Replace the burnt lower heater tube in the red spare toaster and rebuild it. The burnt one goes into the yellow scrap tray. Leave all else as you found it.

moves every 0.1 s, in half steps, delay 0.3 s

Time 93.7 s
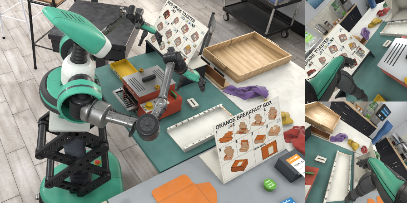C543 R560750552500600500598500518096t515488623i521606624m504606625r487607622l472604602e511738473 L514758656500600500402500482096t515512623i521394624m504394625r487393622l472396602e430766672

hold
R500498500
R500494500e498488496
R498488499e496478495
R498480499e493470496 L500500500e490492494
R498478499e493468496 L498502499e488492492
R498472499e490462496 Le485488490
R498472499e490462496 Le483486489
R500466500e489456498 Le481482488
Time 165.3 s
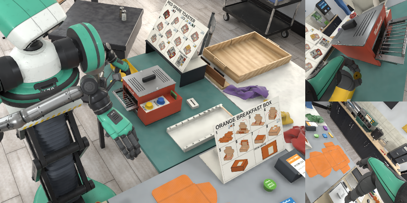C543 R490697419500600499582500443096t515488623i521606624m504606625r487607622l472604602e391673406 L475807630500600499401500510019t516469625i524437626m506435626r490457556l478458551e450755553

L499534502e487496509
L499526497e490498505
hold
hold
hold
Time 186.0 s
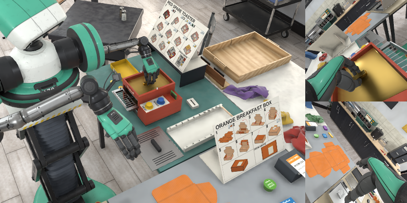C543 R490697419500600499582500442096t515488623i521606624m504606625r487607622l472604602e391674406 L514786605500600500447500585011t515468624i524442626m506442625r490459566l479461560e432732587

Lr500500497l501499498
Lr500500497l500500498
hold
Lr500499497l500500498
L499496502
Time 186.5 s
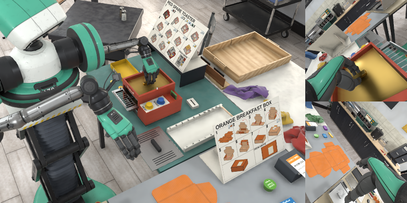C543 R490697419500600499582500443096t515488623i521606624m504606625r487607622l472604602e391674406 L514786605500600500447500585009t515466624i524443626m506442625r490460561l479460555e432732587

L499484502
L499470502r499499498l500499498
L500460500
L498458499
L500458500t501482494r500498499l500499499
L500462500
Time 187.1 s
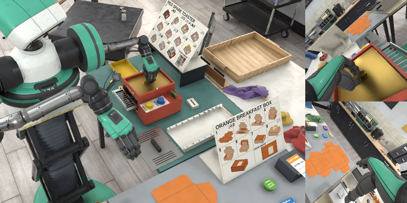C543 R490697419500600499582500443096t515488623i521606624m504606625r487607622l472604602e391674406 L514784605500600500447500585009t515467624i524443626m506443625r490459557l479460552e432731588

L501470498
L503480495500498500500
L506488490500494500500
L510492485500488500500
L519496470500478500500
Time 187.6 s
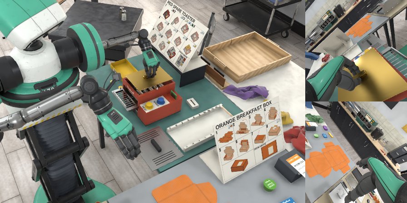C543 R490697419500600499582500443096t515488623i521606624m504606625r487607622l472604602e391673406 L513774605500600500447500585009t515467624i524443625m506443625r490457556l478458551e431729589

L530496453500470500500
L538498441500464500500
L542496439500460500500
L542498439500458500500
L540498440501458498500
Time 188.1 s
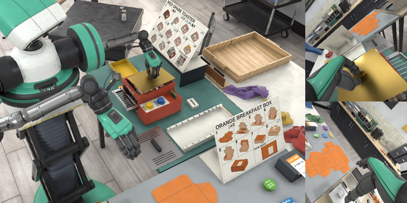C543 R490697419500600499582500443096t515488623i521606624m504606625r487607622l472604602e391673406 L518773599500600500436500576009t515467624i524443625m506443625r490457556l478458551e429731587

L539498439500460500500
L539498439500460500500
L542498439500458500500e513534468
L542498439500458500500e518536464
L542498439500460500500e525536464
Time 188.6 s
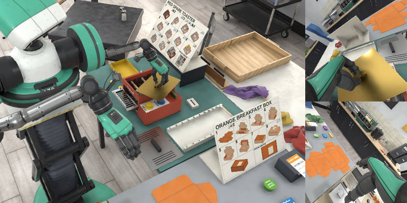C543 R490697419500600499582500443096t515488623i521606624m504606625r487607622l472604602e391673406 L528773584500600500413500549009t515467624i524443625m506443625r490457556l478458551e428737581

L540498440500460500500
L538500441500460500500
L536500444501458498500
L539508442503458499500t503481493i498509496
L542518439502460501500
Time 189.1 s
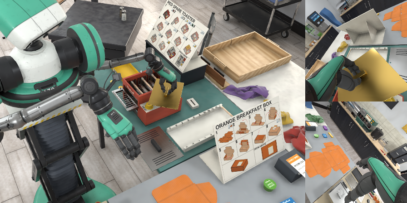C543 R490697419500600499582500443096t515488623i521606624m504606625r487607622l472604602e391673406 L538773569499600500401499516009t515467624i524443625m506443625r490457556l478458551e433745572

L544528435500460500500e548522462
L540540438500460500500e546510484
L539554442500462500500e546500506
L533570448500464500500e550496515
L528586456500470500500e548490521
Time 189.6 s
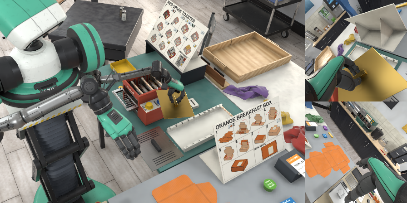C543 R490697419500600499582500443096t515488623i521606624m504606625r487607622l472604602e391674406 L548777554500600500402500480009t515466624i523443625m506443625r490457556l478458551e444753561

L523600465500476500500e541496507
L520600472500480500500e528504482
L515590476500484500500e520512465
L507570485501490498500e509510470
L502550494
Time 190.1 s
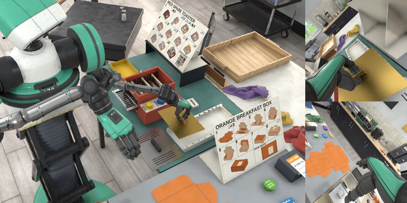C543 R490697419500600499582500443096t515488623i521606624m504606625r487607622l472604602e391674406 L556796542500600500411500454009t515466624i523442625m506443625r490457556l478458551e455752563

L498526499t501482493
hold
hold
hold
hold
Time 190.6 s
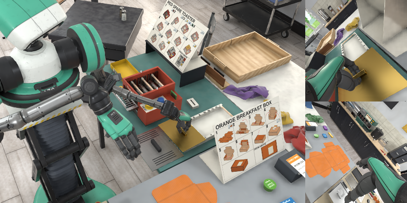C543 R490697419500600499582500443096t515488623i521606624m504606625r487607622l472604602e391674406 L559812538500600501415500447009t515466624i523442625m506443625r490457556l478458551e458754557

hold
L499500502
L499504502
L500508500
L500508500
L500508500
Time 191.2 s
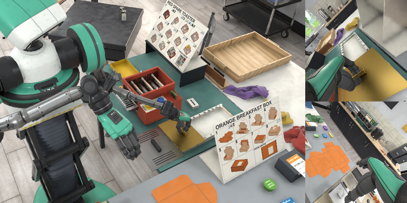C543 R490697419500600499582500443096t515488623i521606624m504606625r487607622l472604602e391674406 L558813538500600500415500447009t515466624i523442625m506443625r490457556l478458551e458754557

L500508500
L500498500
hold
L500498500
hold
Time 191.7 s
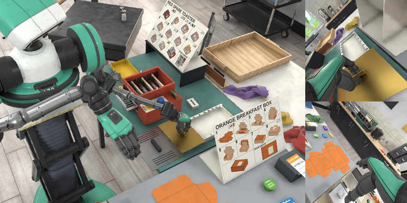C543 R490697419500600499582500443096t515488623i521606624m504606625r487607622l472604602e391674406 L559814539500600500415501447009t515466624i523443625m506443625r490457556l478458551e458754557

hold
hold
Lt501484495i499508498m500508497
L500500500t500493498i500503499m500503499
Lt500501500i500500499m500500499
Lt500501500i500499500m500499500
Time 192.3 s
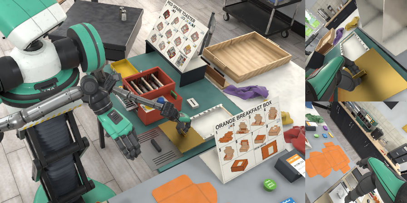C543 R490697419500600499582500443096t515488623i521606624m504606625r487607622l472604602e391674406 L559814538500600500415500447009t515466624i523443625m506443625r490457556l478458551e458754557

Lt500501500i499498500m500498500
Lt500502500i500498500m500498500
Lt500504500i500495500m500495500
Lt500506500i500493500m500493500r500501502l500501501
Lt500503500i500494500r500502506l501502505
Lr500502504l500502504
Lr500502506l501501506
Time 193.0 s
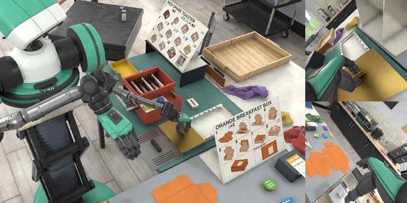C543 R490697419500600499582500443096t515488623i521606624m504606625r487607622l472604602e391674406 L559814538500600500415500447016t515470624i523439625m506439625r490457556l478458551e458754557

Lm500499500r500501505
Lr500501505l501501504
Lr500500502l500500502
Lr500500501l500500501
hold
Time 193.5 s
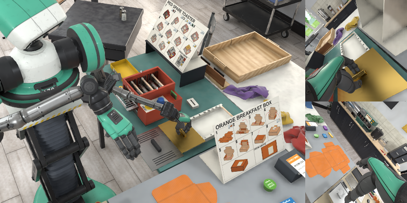C543 R490697419500600499582500443096t515488623i521606624m504606625r487607622l472604602e391674406 L559814538500600500415500447025t515473624i523433625m506433625r490460563l479460557e458754557

L500492500
L499472502
L497456505
L492456509t501496500i500502500m500502500
L484458521t500500501i500501500m500501500
L472454544t501498500i500501500m500501500e473484547
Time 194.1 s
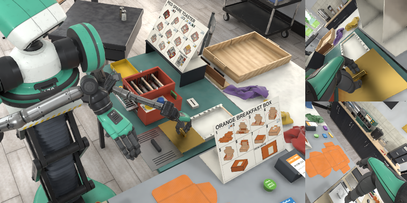C543 R490697419500600499582500443096t515488623i521606624m504606625r487607622l472604602e391674406 L559812539500600500415500447026t515473624i523433625m506433625r490460566l478461559e458754557

L460448562t501490498i500505499m500505499r500500498l500500498e464468574
L452442576t500499500i501500500m501500500r500500501l501500500e453462577
L448438578t500494498i500503499m500503499r500500499l501500499e446456573
L445438579499500502500t499505501i500498501m500499501r500500501l500500501e445446574
L445438579e444442566
